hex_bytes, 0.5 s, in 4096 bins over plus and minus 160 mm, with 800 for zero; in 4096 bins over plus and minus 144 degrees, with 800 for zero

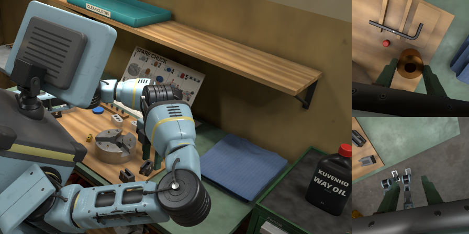R 4 662 873, 0 100 0, 63 0 -77, 45. L 60 834 1207, 0 100 0, 86 0 -52, 52. Base. Camera 893, 6 50 86, 99 -11 0

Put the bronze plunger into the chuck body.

8008008008008008009787A376E6327FD8017FA9E4800800800
